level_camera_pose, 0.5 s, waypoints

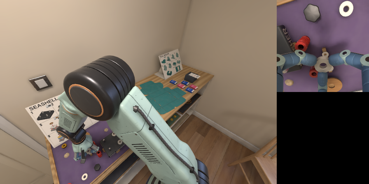R -283 640 238, 0 100 -1, -100 0 6, 24, tips 0 -20 132, 17 10 132, -18 10 132. Base. Camera 1571, 0 64 77, 100 0 0
R429660309500600499400500506024t500500500i500500500m500500500 B500500500

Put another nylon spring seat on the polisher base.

R445658329500600499401500515010t500504498i493497497m506497497
